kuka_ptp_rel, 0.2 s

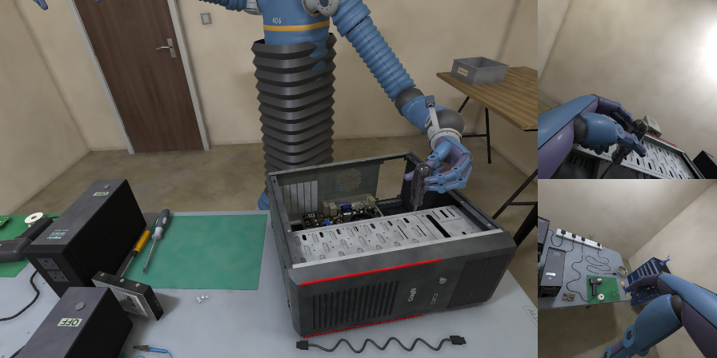R joints 106 19 -83 75 -109 84 -124, 870 13 627, 0 0 -100, 100 0 0, 116, tips 15 -27 139, 23 111 142, 6 111 142, -11 112 137. L joints -18 35 46 97 55 -24 62, 523 899 246, 96 -19 -21, -21 -97 -8, 28, tips 14 -22 145, 24 -65 142, 7 -65 141, -9 -36 58. Torso joints 469. Camera 1057 1096 598, -50 -67 -55, -76 64 -9

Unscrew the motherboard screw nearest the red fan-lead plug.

R: PTP_REL {A1 0.05, A2 0.01, A3 0.04, A4 -0.11, A5 0.06, A6 0.02, A7 -0.11}
L: PTP_REL {A1 -4.26, A2 4.74, A3 -1.40, A4 -2.78, A5 19.60, A6 2.55, A7 -13.98}
L: GRIP(12.8)
SET_torso({t1 -1.1})
